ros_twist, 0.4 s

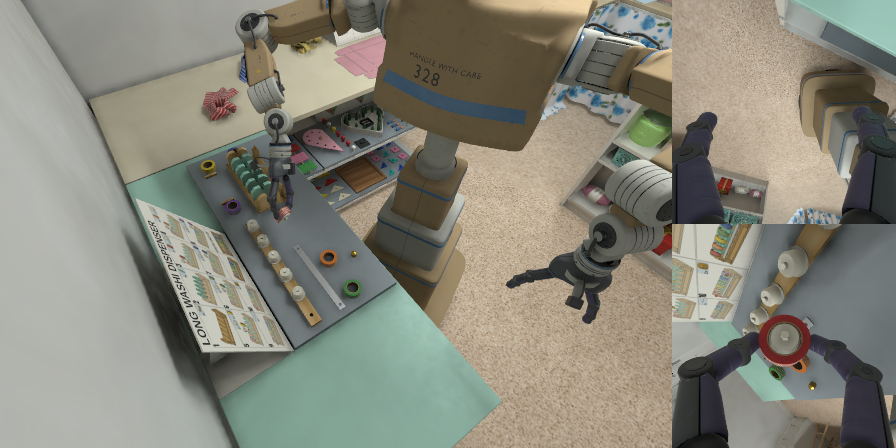R 447 -282 930, 54 32 -78, -80 -11 -59, 41, tips 0 -29 145, 0 29 146. L 404 369 1010, 0 0 -100, 0 -100 0, 126, tips 0 75 146, 0 -74 147. Base. Camera 896 155 1675, -52 -31 -80, -51 86 0

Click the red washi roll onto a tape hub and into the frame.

right_twist: {linear: {x: 0.001, y: -0.001, z: -0.001}, angular: {x: 0.00, y: 0.00, z: 0.00}}
right_gripper: {position: 0.026}
right_thumb: {thumb_x: 0.000, thumb_y: 0.000, thumb_z: 0.000}
right_index: {index_x: 0.000, index_y: 0.000, index_z: 0.000}
left_twist: {linear: {x: 0.001, y: -0.001, z: 0.000}, angular: {x: 0.00, y: 0.00, z: 0.00}}
left_gripper: {position: 0.126}
left_thumb: {thumb_x: 0.000, thumb_y: 0.000, thumb_z: 0.000}
left_index: {index_x: 0.000, index_y: 0.000, index_z: 0.000}
cmd_vel: {linear: {x: -0.072, y: -0.169}, angular: {z: 0.176}}
